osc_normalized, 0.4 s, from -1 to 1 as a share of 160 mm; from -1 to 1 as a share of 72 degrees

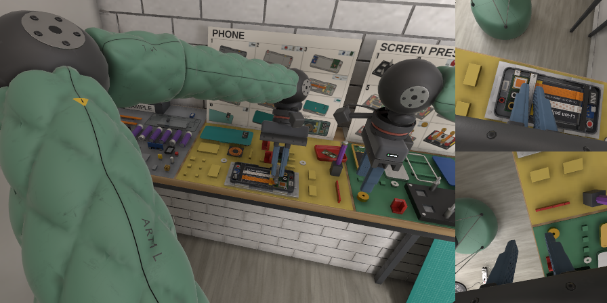R 661 167 103, 0 0 -100, 100 2 0, 40. L 705 348 41, -50 -2 -87, -3 100 0, 8. Camera 190 362 488, 77 17 -62, 24 -97 3

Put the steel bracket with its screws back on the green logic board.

[0.000, 0.000, 0.000, 0.000, 0.000, 0.000, 0.27, -0.019, -0.002, -0.050, 0.000, 0.000, 0.000, 0.87]
